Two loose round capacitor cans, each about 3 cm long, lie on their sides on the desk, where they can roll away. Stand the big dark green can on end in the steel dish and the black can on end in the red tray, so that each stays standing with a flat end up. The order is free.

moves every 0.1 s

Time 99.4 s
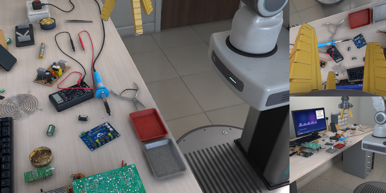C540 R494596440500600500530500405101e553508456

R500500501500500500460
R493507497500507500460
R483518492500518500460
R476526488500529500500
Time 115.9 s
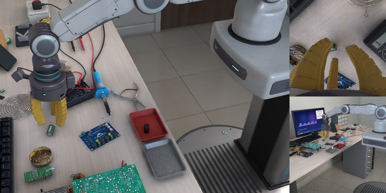C540 R439656412490599496501504600035e505574435

R498515501
R499509500
R500505501500500500484
hold
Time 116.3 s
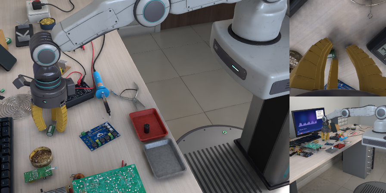C540 R439660412490599496501504600035e505581436

hold
hold
hold
hold
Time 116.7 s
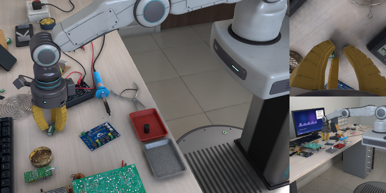C540 R439661412490599496501504600022e505581436

R500499500
R500494500
R501487500
R500477501
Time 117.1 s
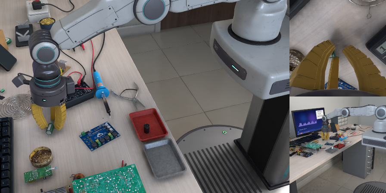C540 R439658412490599496501504600022e505578436

R500473501
R501482501
R501494501
hold
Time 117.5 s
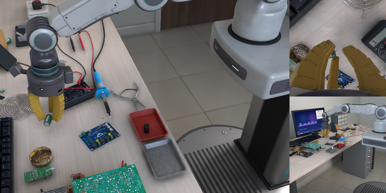C540 R439651412490599496501504600022e505571436

hold
R506490498498506502500
R513480495497512503500
R518476493496517504500
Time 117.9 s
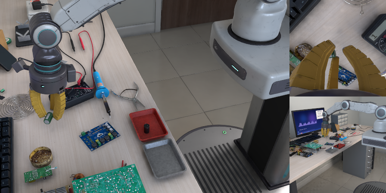C540 R441646410487599495510506599022e507560435

R521483492493525504500
R524485490491532504500
R526487490488536504500
R527489489485540504500
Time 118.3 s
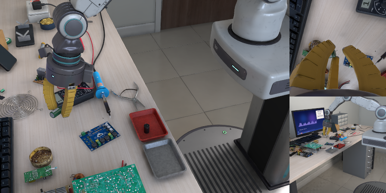C540 R451640406477597490551521583022e514541434

R528492489482542503500
R527493489480541502500
R526494489479540501500
R525495489477540500500
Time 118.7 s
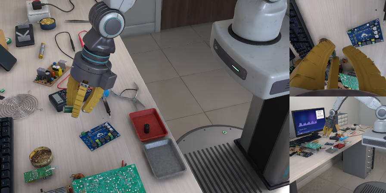C540 R463636401463591481587541529022e522529432

R524497489475539499500
R524497489474538497500
R524497488472536496500
R524498488471535495500
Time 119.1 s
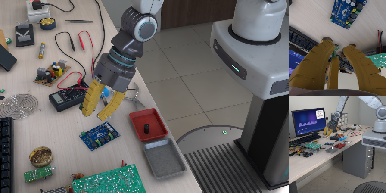C540 R473635396452583471585536462022e527524429

R524499489470534493500
R524499489468533492500
R524500488467531491500
R525500488466529489500
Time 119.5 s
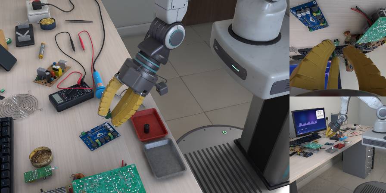C540 R484635392444572460556497417022e529526424

R526501488466527487500
R526502488465526486500
R527504487464524484500
R528506487463522483500
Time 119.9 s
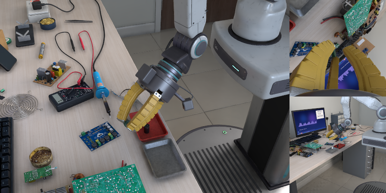C540 R495636387440560448515444418022e529532417

R530509486463520481500
R531512485463517479500
R528517487470512483500
R524521490479506488500
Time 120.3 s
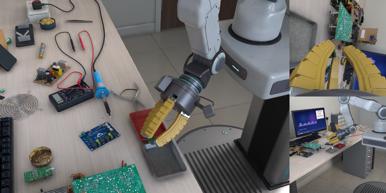C540 R508641381440547435477413457022e530549405

R515515494489502493500
hold
R500500500499500500500
hold
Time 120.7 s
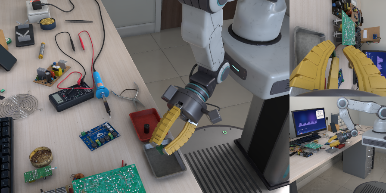C540 R512645379441544432471410467022e531557402

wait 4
R499500501
hold
hold
R499510502
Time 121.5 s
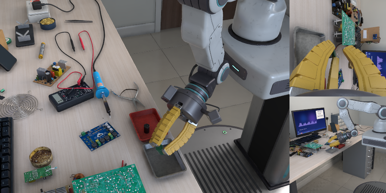C540 R511646379441544432472410467022e531557402

R499519502
R499517502
R499510501
R500507501
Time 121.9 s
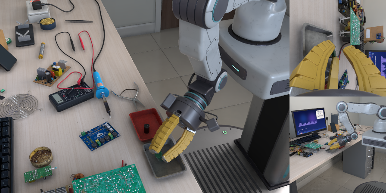C540 R511652379441544432472410467022e530564401

R500506502501500499500
R501504502503500497500
R502502503506500495500
R502503504507500494500
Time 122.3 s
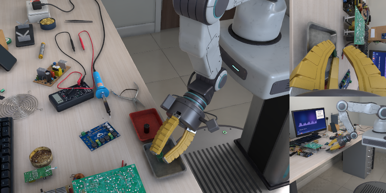C540 R512654380444551435467414461022e530562401

R502502505507500494500
R502502504506500495507
R501501503504500496500
hold
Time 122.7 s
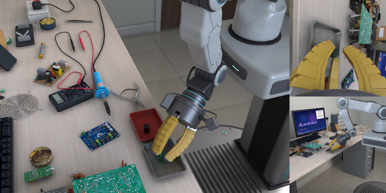C540 R513655381447559439462419455022e531556402

R500500501
hold
hold
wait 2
R499500501500500500510
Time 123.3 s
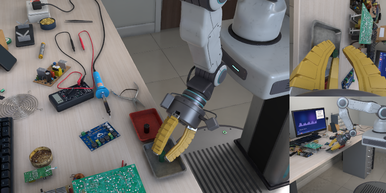C540 R513655381447559439461419455022e531556402

R499500501500500500505
hold
hold
hold
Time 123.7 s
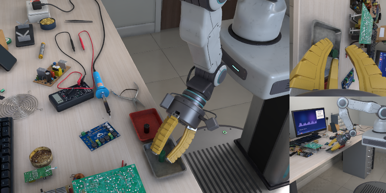C540 R513655381447559439461419455032e531556402

hold
hold
hold
R500497501
R500491501
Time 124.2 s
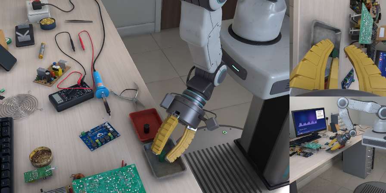C540 R513654381447559439461419455028e531555402

R500483500
R499476501
R500473502502500498532
R501474503505500495500
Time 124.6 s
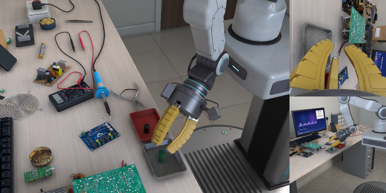C540 R513645381448561440461420454028e533544405

R503475505508500493500
R505475508510500491500
R506475509511500491500
R506476508510500492500
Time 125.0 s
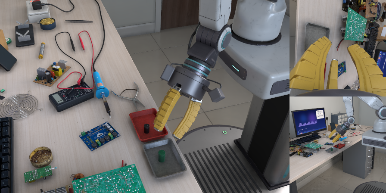C540 R515634384456574449452433444047e541522414

R504483506507500494500
R502492504
hold
hold
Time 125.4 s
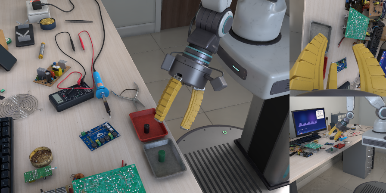C540 R516629385460579454449439440061e546515420

hold
hold
hold
hold
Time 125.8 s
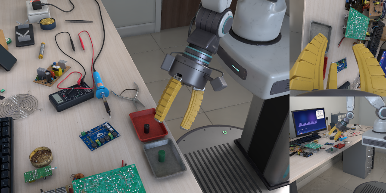C540 R516629385460579454448439440061e546515419

hold
hold
hold
hold
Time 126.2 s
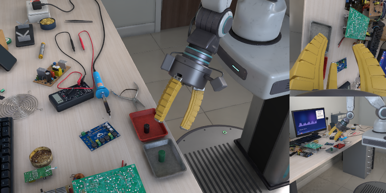C540 R516629385460579454449439440061e546515419

done
